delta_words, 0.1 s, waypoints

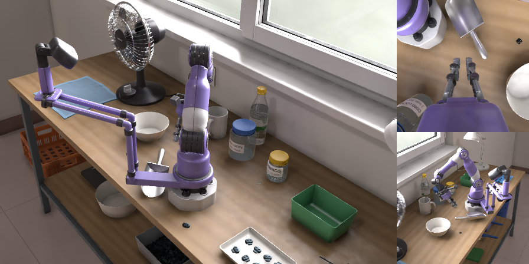R -41 834 1235, -25 82 -51, -87 4 50, 12. Camera 924, 1 55 84, 100 -2 0

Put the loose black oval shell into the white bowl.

R left 13 down 9 near 6 tipnear 2 ccw 7 tipleft 6 open 22
